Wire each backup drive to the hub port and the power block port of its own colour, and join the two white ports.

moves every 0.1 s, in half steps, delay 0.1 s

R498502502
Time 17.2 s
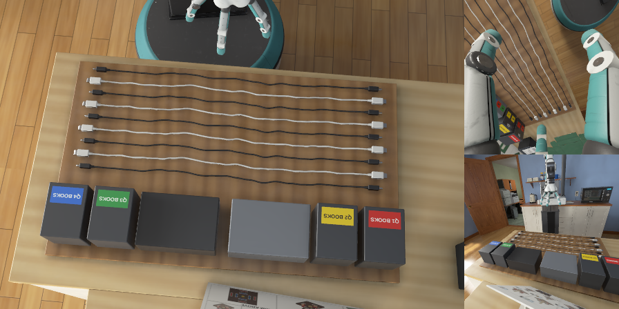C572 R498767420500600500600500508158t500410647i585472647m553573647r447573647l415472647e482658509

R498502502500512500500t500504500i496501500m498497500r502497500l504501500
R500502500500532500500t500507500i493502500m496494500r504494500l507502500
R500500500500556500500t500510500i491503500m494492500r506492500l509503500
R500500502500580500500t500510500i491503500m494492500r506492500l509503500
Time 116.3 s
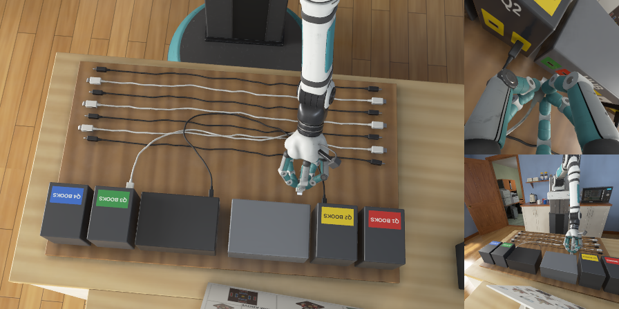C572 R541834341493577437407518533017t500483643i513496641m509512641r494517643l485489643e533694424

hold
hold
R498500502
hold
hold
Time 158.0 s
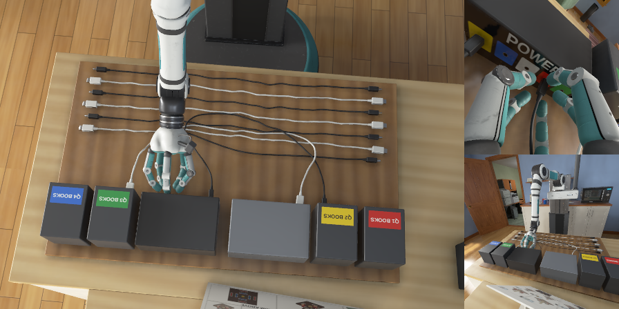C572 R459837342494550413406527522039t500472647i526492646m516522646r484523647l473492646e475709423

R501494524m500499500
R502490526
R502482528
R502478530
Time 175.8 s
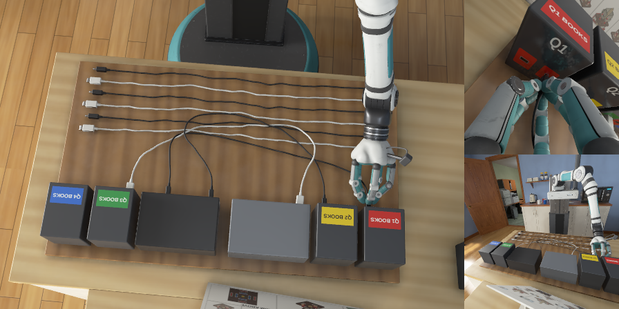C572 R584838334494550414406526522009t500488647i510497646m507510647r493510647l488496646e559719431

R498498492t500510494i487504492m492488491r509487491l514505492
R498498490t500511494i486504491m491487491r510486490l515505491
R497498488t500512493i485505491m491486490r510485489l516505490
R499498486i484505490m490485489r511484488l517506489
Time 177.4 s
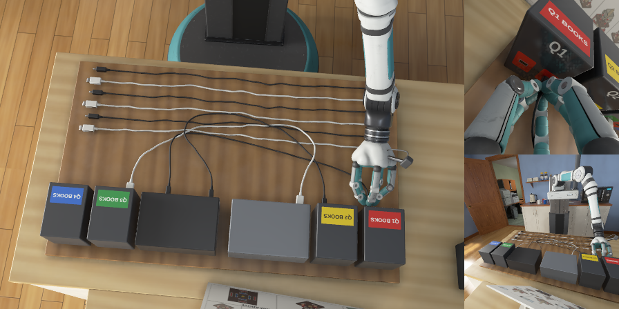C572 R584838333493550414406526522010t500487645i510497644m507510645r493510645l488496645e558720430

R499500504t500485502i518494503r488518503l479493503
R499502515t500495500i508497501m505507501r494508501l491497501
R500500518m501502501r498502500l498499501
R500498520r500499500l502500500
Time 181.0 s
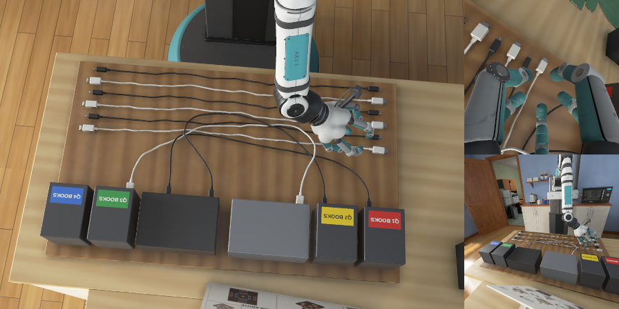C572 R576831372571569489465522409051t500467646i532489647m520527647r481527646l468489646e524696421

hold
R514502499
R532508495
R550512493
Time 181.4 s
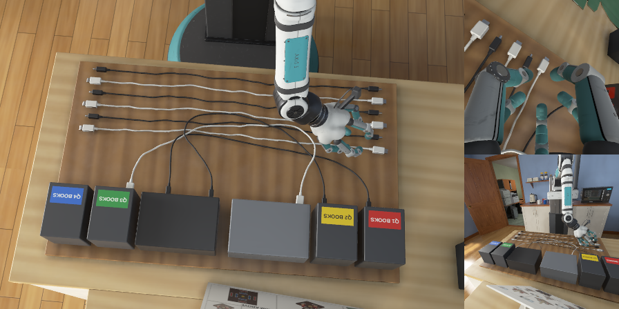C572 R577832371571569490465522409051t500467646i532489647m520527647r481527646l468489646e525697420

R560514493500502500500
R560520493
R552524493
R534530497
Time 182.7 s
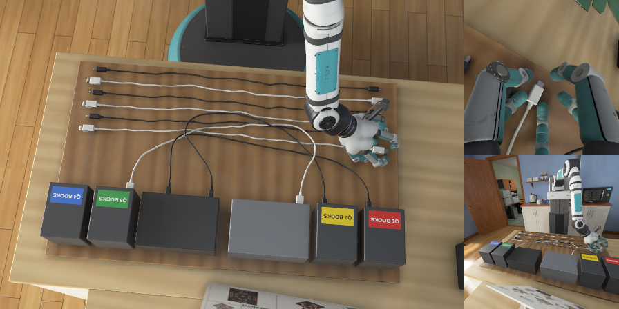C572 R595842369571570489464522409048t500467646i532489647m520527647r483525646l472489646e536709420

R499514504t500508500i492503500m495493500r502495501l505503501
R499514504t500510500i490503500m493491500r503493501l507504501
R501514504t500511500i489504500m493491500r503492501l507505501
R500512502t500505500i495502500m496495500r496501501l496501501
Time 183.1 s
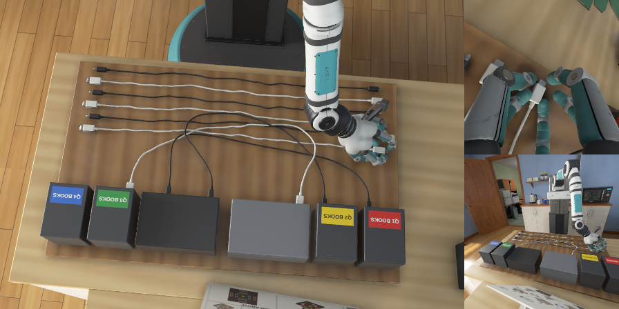C572 R595843369571570489464522409031t500476647i523492647m514520647r490520646l480490646e536710420

R500510502t500505500i495502500m497496500
Rt500501499i496501498m498497498r498495499l501505499
Rt500505497i492502495m495493495r501491497l507507497
Rt500507496i489504493m493490493r504487495l511508495
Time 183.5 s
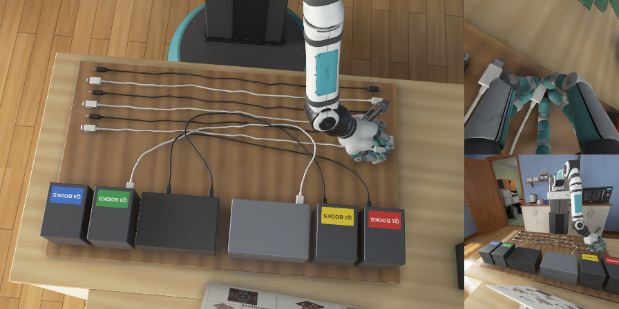C572 R595844369571570489464522409022t500481646i517495646m510514646r492519645l483490645e536710420

Rt500506496m494492494l510508494
Ri495502497r501488495
Rt500499500i500501500m500500499r498492498l503508498
Rt500495503i506499503m503504503r494497501l498506501
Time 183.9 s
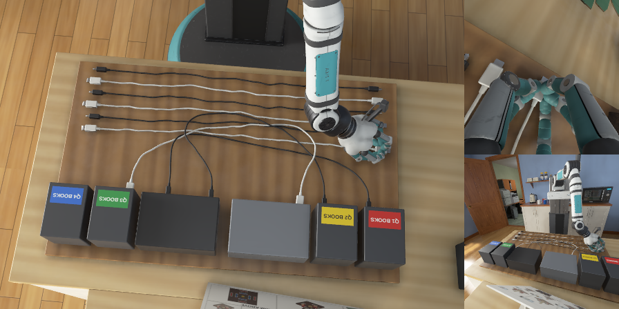C572 R595845369571570489464522409012t500486643i510496642m506509642r496517644l487489644e536711420

hold
Rt500499501i502500501m501501501r496494499l501507499
Rt500505497i495502496m496495496r500489495l507508495
R498500502t500506496i492502495m495494495r501488494l508509494
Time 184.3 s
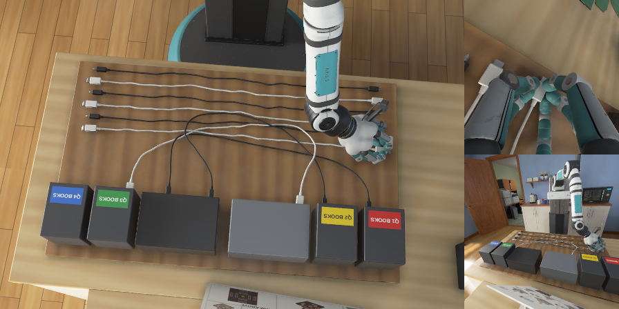C572 R595844369571570489464522409017t500482645i514496644m509511644r495518645l486489645e536711420

R498486502t500505497
R496468501500504500500t500501499i498501499m499498499r499490496l505508496
R492450500500508500500t500496502i506499503m504505503r495496500l498506500
R488442503500516500500
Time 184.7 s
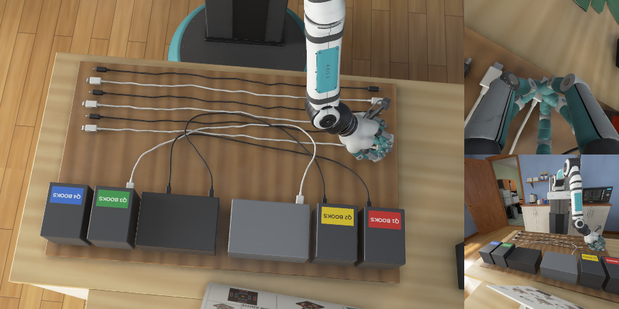C572 R595840369571570488462522410012t500486643i510496641m505508641r495518644l487490644e536708421

R482440504500526500500i504500503m503503503r496495500l500506500
R479444507500534500500t500503499i496502499m498497499r501490496l507507496
R475450505500538502500t500506498i492503496m495493496r504487494l511508494
R475452505500538502500t500505498
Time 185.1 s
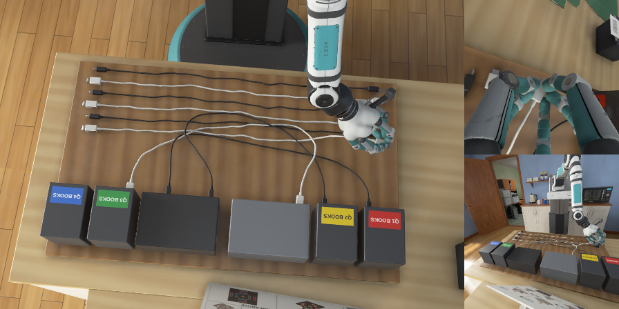C572 R592829369568570476448522418018t500483644i514496644m508512644r492518646l484490646e536693425

R473452506500538502500
R468456505502538502500t500497501i503499501m502502501r497494498l501507498
R462460504502538502500t500495502i506499503m504505503r495496500l498506500
R458466505500538500500
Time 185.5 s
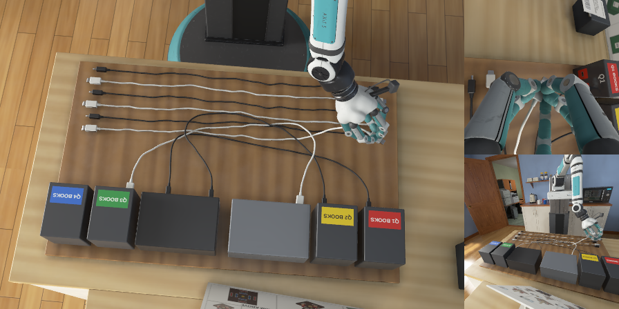C572 R585818369556571457424522439014t500485644i511496642m506509642r494518645l486490645e536680431

R454472506500538500500t500500499i500501500m501500500r499492498l503507498
R452478504502538502500t500505497i493502496m496494496r503487494l510508494
R449482503502538502500t500506497
R446488503500538502500
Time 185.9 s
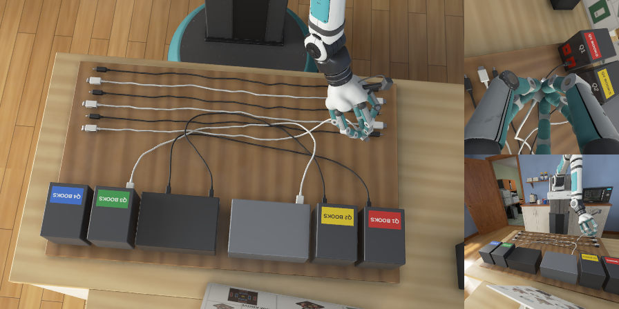C572 R575812370541572444410522462014t500485643i511496642m507509642r494518645l486490645e536672436

R446492503500538502500t500501500i499501499m499498499r500490496l506508496
R446494503502538500500t500495503i506499503m504505503r496496500l498506500
R445496502502538500500
R444500504500538502500t500497501i504500502m503503502r497495499l500506499
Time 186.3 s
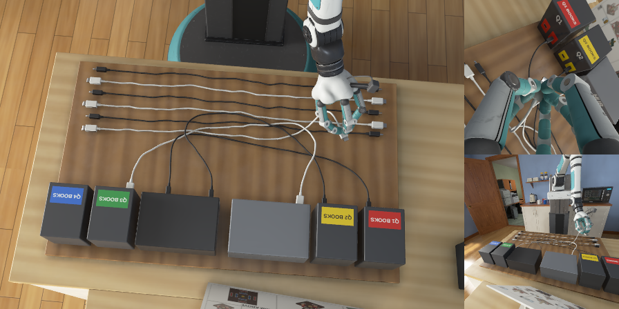C572 R563810370524573436403523489016t500484644i512495643m507510643r494518645l485490645e535668439

R445502502500538502500t500503498i496501498m498497498r501490496l507507496
R445504502502538500500t500506497i492503496m495493496r503487494l510508494
R444506498502538500500i493502496r503487494
R440510495500534500500
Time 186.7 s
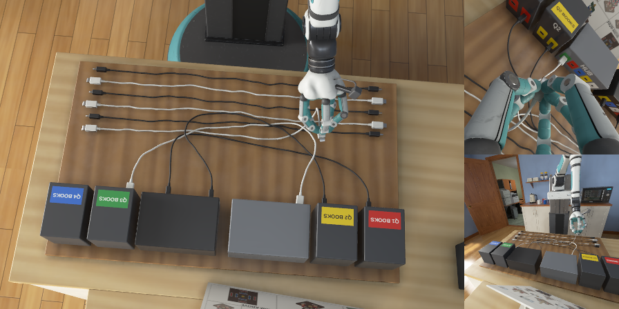C572 R550810370506574433404522516013t500486643i510496642m506509642r494517645l486490644e535667440

R428516487500524500500t500497502i503500502m502502502r497494499l501507499
R419526476500514500500t500495502i506499503m504505503r496496500l498506500
R425538463m504505503
R436548450t500500499i500500499m501500500r499492497l503507498
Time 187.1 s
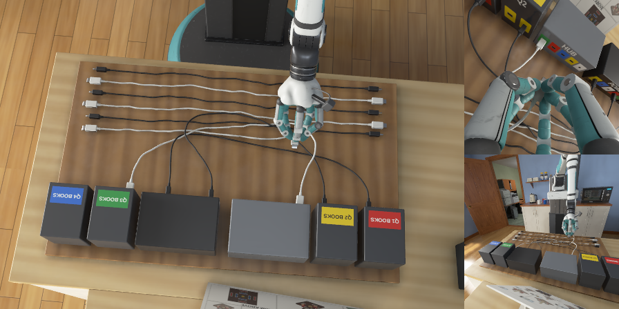C572 R535814366496574433408523531017t500483645i513495644m507511643r493518646l484490645e531670436

R450556439t500505497i493502496m496494496r503488494l509508494
R463560434t500506497r504487493l510508493
R474556436l509508494
R480548445t500501500i499501499m500499499r500490496l506508497
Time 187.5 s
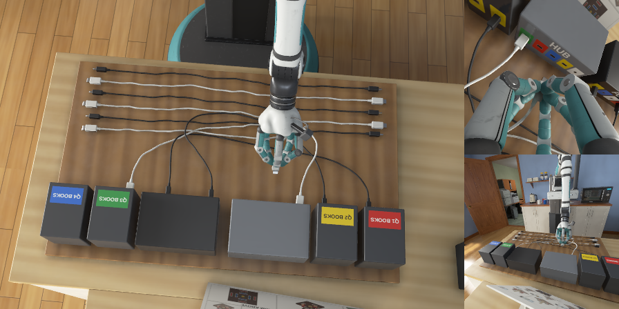C572 R525826352495574433408522531012t500486642i510496642m505508642r495517645l487490644e523682426

R488540455t500495503i506499503m504505503r495496500l498506501
R493532467
R497522476t500497501i504499502m503503502r497495499l500506499
R499514484t500503499i496501498m498496498r502490496l507508496
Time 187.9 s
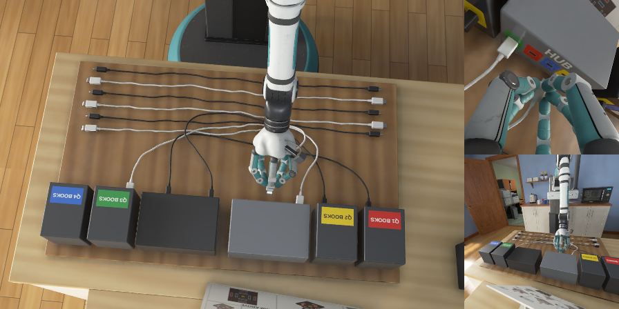C572 R523834343495574433408522531019t500482645i514495644m508512644r492519646l484490646e521693421

Rt500506497i492503496m495493496r504487494l510508494
hold
hold
Rt500497501i503500501m503502501r497493498l501507498
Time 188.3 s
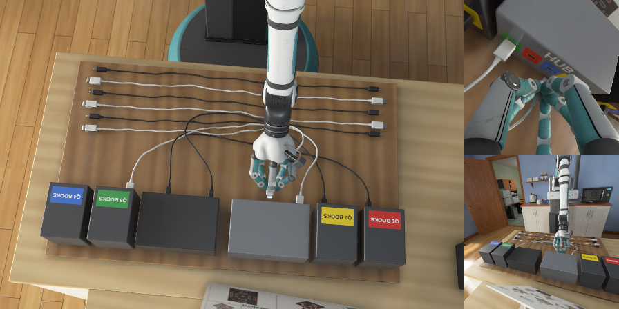C572 R523835341495574433408522531012t500486643i509496642m505508642r495517645l487490644e521695420

Rt500495502i506499503m505505503r496496500l498506500
R500502500498500502500t500496502
R501504496493498506500t500501500i500501500m500499500r499492497l504507497
R503506493488496509500t500506497i493502496m495494496r504487494l510508494
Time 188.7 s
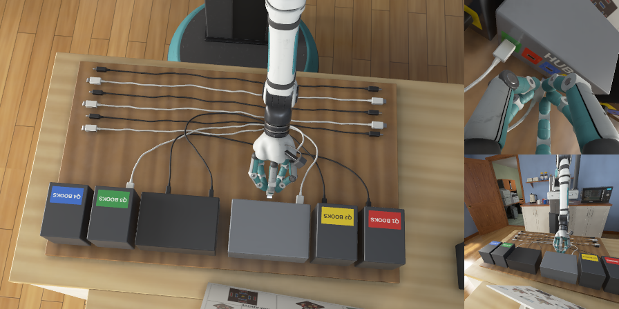C572 R523836341495573432407522531020t500482645i514495644m509512644r492519646l484490646e521695420

R503506493484494510500m495493496
R500504492487494507500r503488494
R498504492t500500501i500501500m500499500r499491497l504508497
R498500490498500500500t500495502i506499503m504505503r495496500l498506500
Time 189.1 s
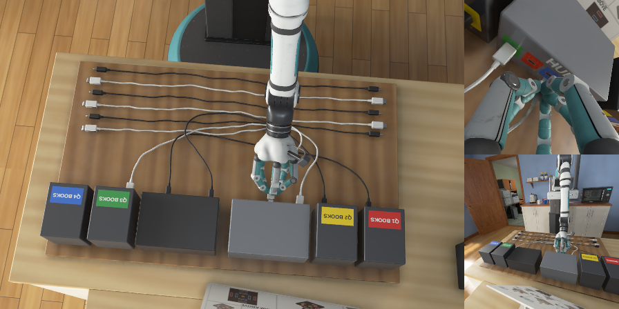C572 R524836339493566426405519525011t500486643i510496642m505508641r495517645l487489644e522699419

R498500492
R499500494t500498501i503500501m502503502r497494499l500506499
R497498497t500504499i496502498m498496498r502489496l507508496
R497498497t500506497i492503495m495493495r504487493l510509494
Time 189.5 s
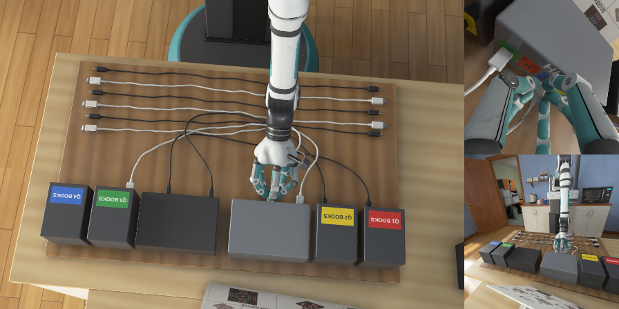C572 R523836337493566425405519525019t500482645i514495644m508512644r492518646l484490645e522700419

R499496496i493502496m496494496
R499496494
Rt500499500i500501500m501500500r500491496l505508496
R499498494t500495502i506499503m505505503r496496500l499506500
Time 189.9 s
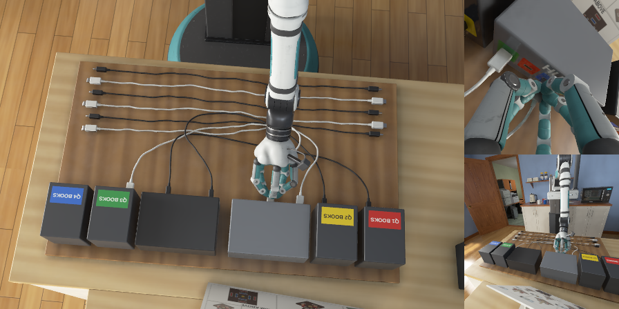C572 R523836336493567426405519525011t500487643i510496641m505508641r494517644l486489644e522700419

hold
Rt500498502i503499502m503502502r498494499l501506499
Rt500503499i496501498m497496498r502489496l507508496
Rt500506498i492503496m495493496r504487494l510508494
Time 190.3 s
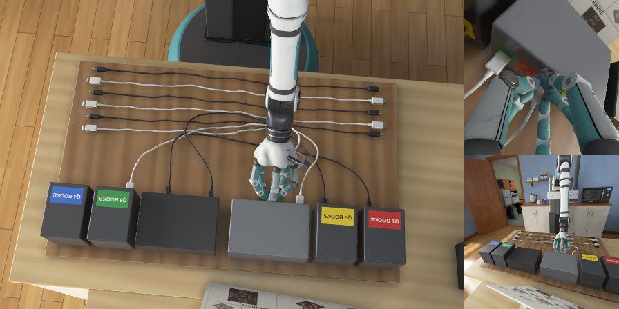C572 R523835335493566425405519525019t500483645i514495644m509512644r492519646l484490645e522700419

R498500502t500505497r504487494
Ri496502497
Rt500499500i501500500m501500500r499491497l504508497
Rt500495503i506499503m504505503r496496500l498506500
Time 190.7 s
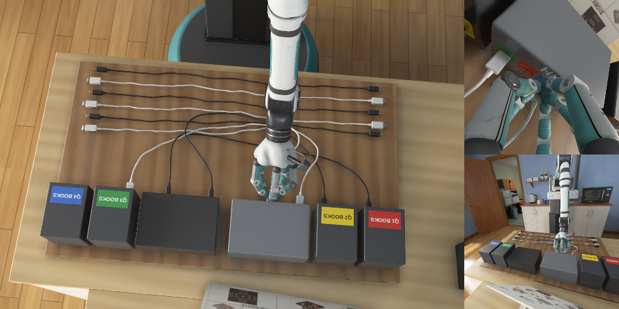C572 R523835336493566425405519525011t500487643i509496642m505508642r495517645l487489644e522700419

Ri506499503
Rt500498501i503500501m502502501r497494498l501506499
Rt500503498i496502498m498496498r502489495l507508496
Rt500506497i492503496m496493496r504487494l511509494
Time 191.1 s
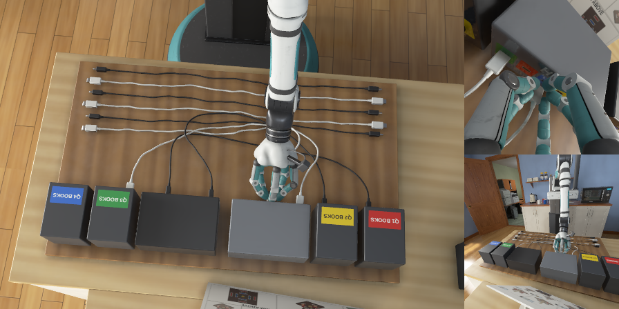C572 R523835336493566425405519525018t500483645i514495644m508512644r492518646l483490646e522700419

Ri493502496r504488494
hold
Rt500497501i503500501m502503501r497493498l501506498
Rt500495502i506499503m504505503r495496500l498505500
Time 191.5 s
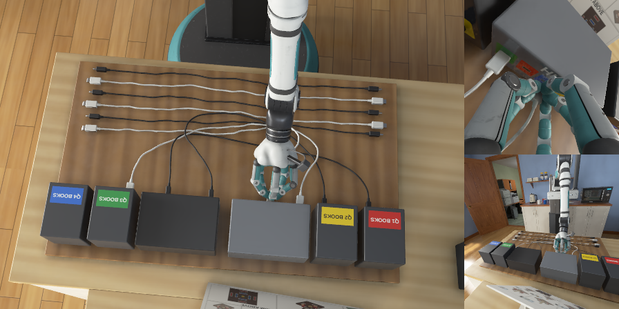C572 R523835336493566425405519525011t500487643i510496642m505508641r495518645l487490644e522700419

R499502504
R500502510498500500500t500499500i500501500m501500500r499492497l503507498
R501500516494500501500t500505497i493502496m496494496r504488494l509509494
R500500518490500500500r504487494l510509494
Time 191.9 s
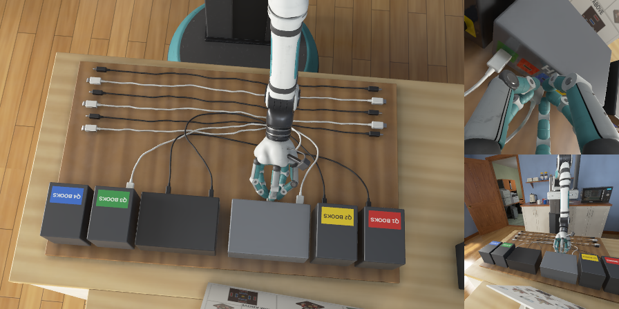C572 R523836337493566425405519525018t500483644i514496644m508511643r492518646l484490645e522700419

R500500518486500501500t500504498
R500500518484500501500t500501500i499501499m500499499r500490496l506508496
R499500516482500502500t500495503i506499503m504505504r495496500l498505501
R499500513484500501500
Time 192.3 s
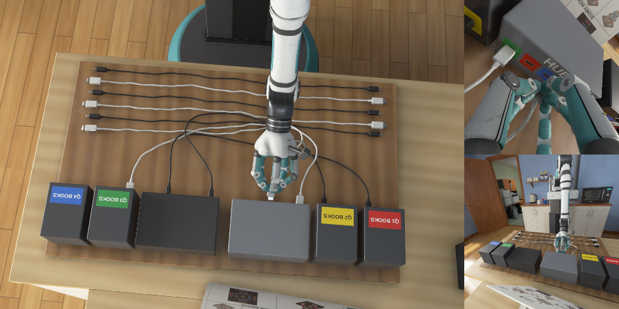C572 R524835340492557418405520523012t500486643i510496642m505508641r495518645l487490644e523701419

R499500506490500500500t500497501i504499502m503503502r496495499l500506499
Rt500503499i496501498m498496498r502490496l507508496
Rt500506497i492503496m495493495r504487494l510509493
Rr504487494
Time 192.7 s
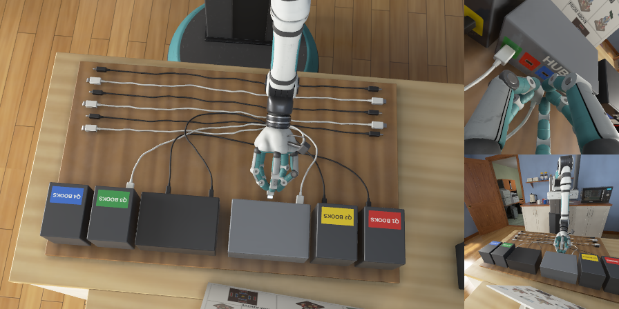C572 R524835341492552415405522522016t500484644i513496643m507510643r493518645l485490645e524704418

hold
Rt500499500i501500500m501500500r499491496l503507497
Rt500495503i506499503m505505504r495496500l498505501
R500500498i506499503
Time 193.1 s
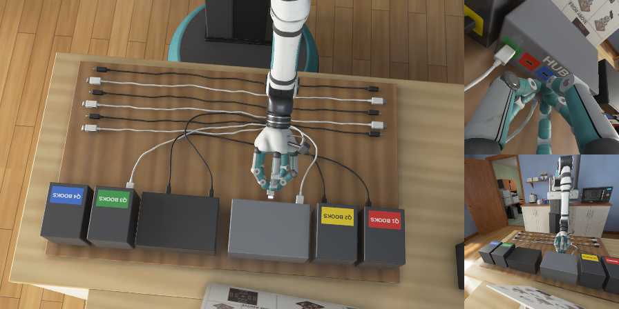C572 R524835341492552415405522522013t500485643i510496642m505509642r495518645l486490644e524704418

R500500490500502500500t500498501i503500501m502502502r497494499l501506499
R499500486t500504497i496502497m497496497r502489495l507508495
R499500486t500506496i492503495m495493495r504487493l510509493
R497500488
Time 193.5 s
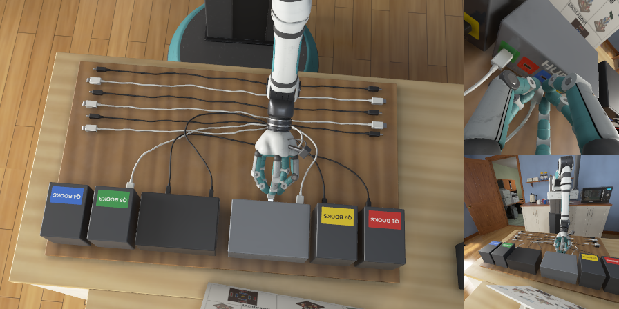C572 R524835339492552415405521523015t500484644i512496642m507510643r493518645l485490645e524704418

R498500490t500503499i496501498r502488495l508509495
R499502494t500497502i504499502m503503502r497494499l500506499
R499502496t500495503i506499504m505505504r496496501l498505501
Ri506499503m504504503r496495500
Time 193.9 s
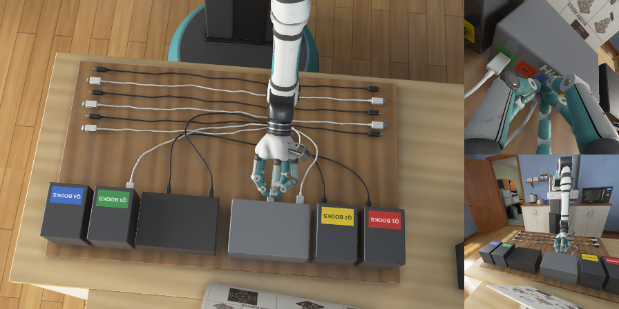C572 R524835337491552415405521523013t500486643i510496642m505509642r495518645l487490644e524705418

R497502497t500501500i500501500m500499500r499492498l504507498
Rt500506497i493502496m495494496r503487494l510509494
R499502496m495493496
R500502498i494502497m497495496r503488494
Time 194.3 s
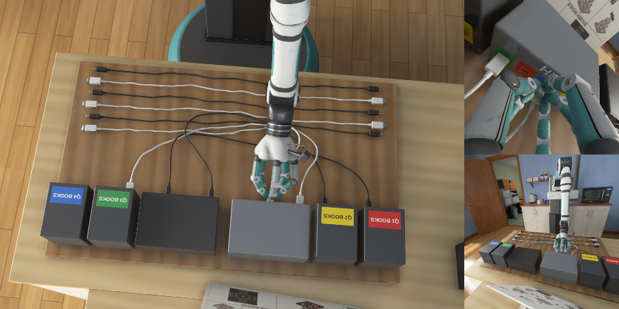C572 R523835336491552415405521523013t500486643i511496642m506509642r494518645l486490645e524705418

Rt500499500i499501499m500499499r500490496l505508496
Rt500495502i506499503m505505503r496496500l498505500
hold
Rt500498501i503500502m503503502r497494499l500506499
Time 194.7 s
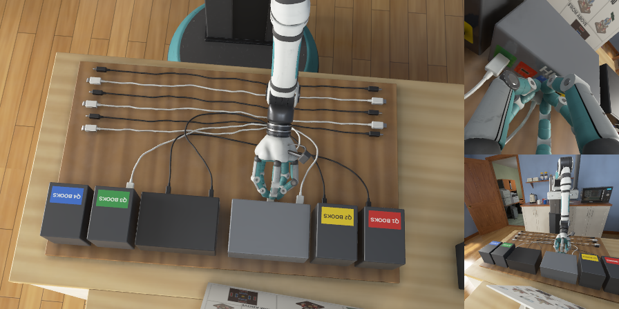C572 R523835336491552415405521523016t500484644i512495643m507510643r493518645l485489645e524706418

Rt500503499i496502498m498497498r502490496l507508496
Rt500506497i492503495m495493495r504487493l510509494
Rr504487494
Rm498496497
